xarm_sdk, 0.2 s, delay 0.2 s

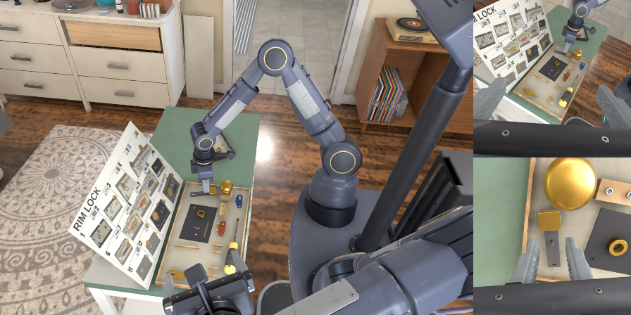R 471 -211 53, 0 0 -100, -26 97 0, 31. L 370 277 391, 32 -80 -50, -89 -43 11, 110. Base. Camera 290 564 948, 7 -72 -69, -99 -12 3
right.set_servo_cartesian([470.6, -211.0, 53.0, -180.0, -0.1, -164.9])
right.set_gripper_position(238)
left.set_servo_cartesian([369.7, 276.7, 391.1, 167.2, -59.0, -53.2])
left.set_gripper_position(850)
base.move(0.0, 0.0, 0.0)

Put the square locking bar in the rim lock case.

right.set_servo_cartesian([471.4, -212.4, 46.8, -180.1, 0.0, -164.8])
left.set_servo_cartesian([369.6, 276.7, 391.2, 167.3, -59.1, -53.3])
base.move(0.1, 0.0, 0.0)
